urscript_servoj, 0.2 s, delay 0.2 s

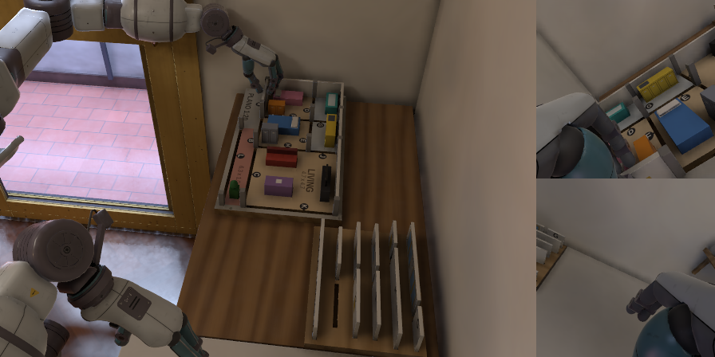R joints 123 43 -76 127 62 -98 81, 651 -74 250, 0 -1 -100, 100 -5 0, 119, tips 21 -14 152, 30 130 154, 6 130 155. L joints 132 111 -105 86 102 -40 -20, 482 894 74, 13 2 -99, -97 -21 -14, 10, tips 21 -42 153, 29 -73 155, 6 -74 154. Torso joints 357. Base. Camera 947 -425 1042, -23 68 -70, 95 33 0
servoj([2.1522, 0.7559, -1.3215, 2.2146, 1.0802, -1.7091, 1.4125]) # right
rq_move(0) # right
set_thumb([0.021, -0.014, 0.152]) # right
set_index([0.030, 0.130, 0.154]) # right
set_middle([0.006, 0.130, 0.155]) # right
servoj([2.2952, 1.9333, -1.8346, 1.4946, 1.7753, -0.6979, -0.3459]) # left
rq_move(233) # left
set_thumb([0.021, -0.042, 0.153]) # left
set_index([0.029, -0.073, 0.155]) # left
set_middle([0.006, -0.074, 0.154]) # left
set_torso([0.357])
set_base([0.000, 0.000, 0.0000])

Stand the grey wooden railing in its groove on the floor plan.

servoj([2.1471, 0.7564, -1.3251, 2.2142, 1.0757, -1.7055, 1.4129]) # right
servoj([2.2636, 1.9243, -1.7498, 1.6390, 1.6062, -0.7372, -0.1070]) # left
rq_move(219) # left
set_thumb([0.021, -0.039, 0.153]) # left
set_index([0.029, -0.077, 0.155]) # left
set_middle([0.006, -0.077, 0.154]) # left
set_torso([0.359])
set_base([0.000, 0.000, -0.0002])
